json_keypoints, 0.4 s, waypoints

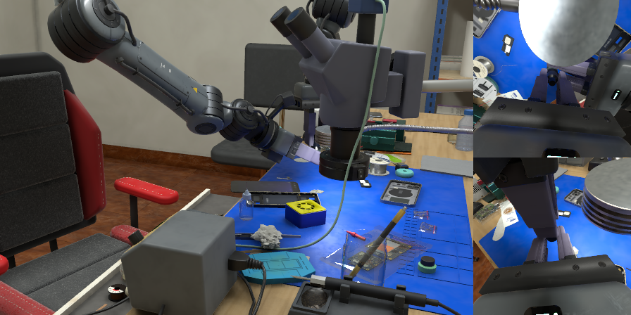R 379 135 824, 42 79 -45, 88 -47 0, 22. L 382 140 861, 0 0 -100, -60 -80 0, 21. Base. Camera 946 -873 1160, -59 76 -29, 79 62 2
{"right": {"points": [329.0, 40.6, 878.0, 360.9, 144.9, 823.8, 398.1, 124.9, 823.6]}, "left": {"points": [382.2, 139.4, 981.3, 370.1, 123.3, 861.3, 394.5, 156.0, 861.4]}, "base": [0.0, 0.0, 0.000]}

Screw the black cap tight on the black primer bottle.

{"right": {"points": [329.5, 40.7, 878.3, 370.6, 140.0, 824.1, 388.4, 130.6, 824.0]}, "left": {"points": [381.3, 139.1, 982.2, 372.4, 136.0, 862.2, 391.5, 142.6, 862.3]}, "base": [-0.2, 0.1, 0.000]}
